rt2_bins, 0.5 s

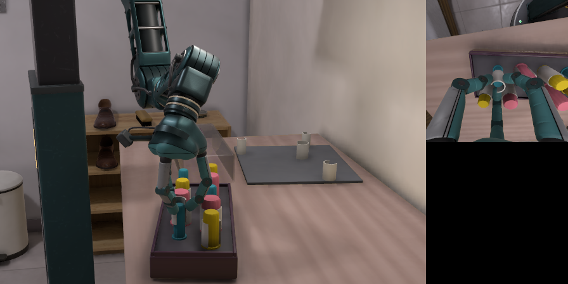R 53 -443 895, 0 -1 -100, 73 68 -1, 22, tips 0 -17 152, 18 10 152, -16 9 152. Base. Camera -190 -1309 1279, 32 90 -29, 94 -33 1

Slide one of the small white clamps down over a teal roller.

0 128 128 108 128 128 128 243 128 128 128 128 128 128 128 128 128 128 128 128
